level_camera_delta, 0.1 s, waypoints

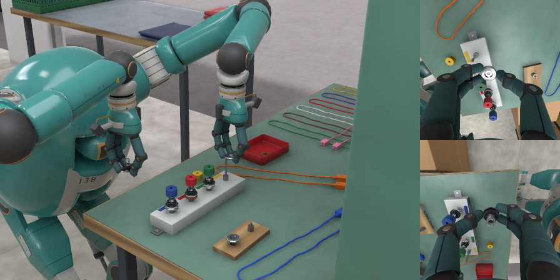R -185 580 1092, 1 100 0, -77 1 64, 21, tips 0 -20 145, 12 18 146, -12 19 146. L 52 582 1163, 0 100 0, 54 0 -84, 21, tips 0 19 145, 12 -19 146, -12 -19 146. Base. Camera 704, 0 42 91, 100 0 0

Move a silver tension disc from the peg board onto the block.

R501500501500500501484t500508498i500494498m500494498 L496500518500484500486t500490497i500507498m500507498 B500500500
